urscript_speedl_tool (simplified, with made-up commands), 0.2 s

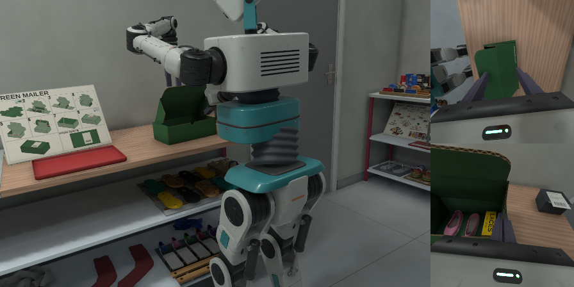R -55 296 1578, -47 50 72, 85 4 53, 2. L -196 151 1513, 0 100 1, -58 -1 82, 79. Base. Camera 1253, -2 28 96, 100 6 0

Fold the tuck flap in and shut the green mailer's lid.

right: speedl(in_tool([0.000, 0.000, 0.000, 0.00, 0.00, 0.00]), a=5)
right: rq_move(255)
left: speedl(in_tool([0.001, -0.053, 0.089, 0.00, -0.03, 0.04]), a=5)
left: rq_move(96)
set_base([0.000, 0.000, 0.00])
